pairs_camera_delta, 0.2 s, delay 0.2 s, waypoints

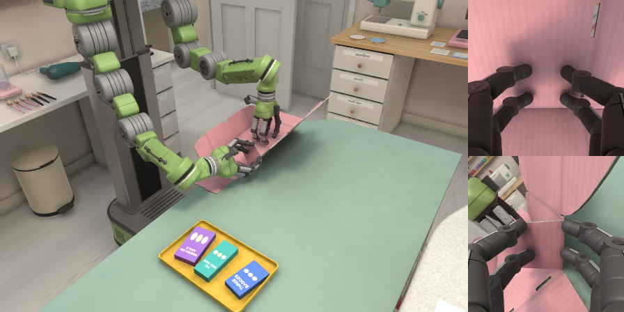R 55 -3 1165, 76 -21 62, 44 86 -25, 37, tips 19 -28 148, 18 25 147, -18 25 147, -18 -21 146. L 115 -70 1329, 4 82 57, 62 -46 63, 30, tips 18 23 146, 18 -23 147, -18 -23 147, -18 25 147. Base. Camera 1517, -3 -82 -57

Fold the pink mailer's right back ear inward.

R: position x=+8 y=-1 z=+15 rotation rx=-3.3 ry=+0.5 rz=-2.4 grip=-16 thumb thumb_x=-1 thumb_y=+9 thumb_z=-3 index index_x=+0 index_y=-8 index_z=-3 middle middle_x=+0 middle_y=-9 middle_z=-3 ring ring_x=+0 ring_y=+5 ring_z=-2 | L: position x=-1 y=+4 z=+2 rotation rx=+0.0 ry=-0.3 rz=+0.4 grip=+3 thumb thumb_x=+1 thumb_y=+0 thumb_z=+0 index index_x=+0 index_y=-1 index_z=+1 middle middle_x=+0 middle_y=+0 middle_z=+0 ring ring_x=+0 ring_y=-2 ring_z=+0 | base forward=+0 left=+0 turn_left=+0.0
